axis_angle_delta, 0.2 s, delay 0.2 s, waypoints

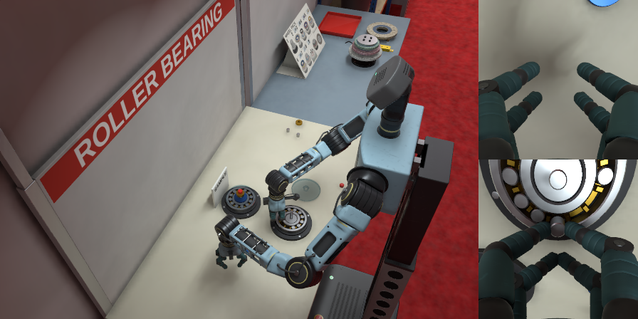R 391 64 64, 0 0 -100, -49 87 0, 10, tips 19 -13 131, 19 13 131, -19 5 128, -19 -6 128. L 470 331 83, 0 0 -100, -87 -49 0, 37, tips 18 27 131, 19 -27 131, -19 -26 131, -19 26 131. Base. Camera 49 1047 1499, 31 -62 -72, -92 -40 -5

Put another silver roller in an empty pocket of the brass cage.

right position: 0.0 0.1 -1.1; gripper: 0.0; thumb: 0.0 1.3 -0.5; index: 0.0 -2.4 -1.2; middle: 0.0 -1.3 -0.7; ring: 0.0 1.4 -0.7
left position: 0.0 -0.1 0.0; rotation: -0.71 -0.70 0.13 0.4; gripper: 3.7; index: 0.0 0.0 0.0; middle: 0.0 0.0 0.0; ring: 0.0 0.0 0.0
base: 0.0 0.0 0.0
